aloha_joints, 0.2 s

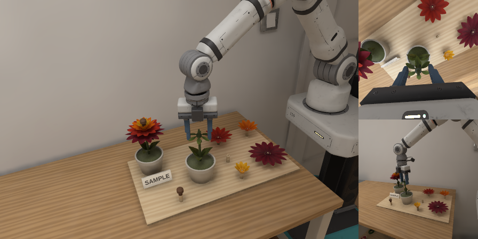R joints -12 34 88 0 58 -58, 636 121 982, 0 0 -100, -94 34 0, 52. Torso joints 489. Camera 833 745 1449, -19 -83 -53, -96 27 -8
[-0.206, 0.590, 1.542, 0.004, 1.006, -1.020, 0.48, 0.489]

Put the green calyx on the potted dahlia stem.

[-0.206, 0.603, 1.553, 0.005, 0.981, -1.020, 0.45, 0.489]
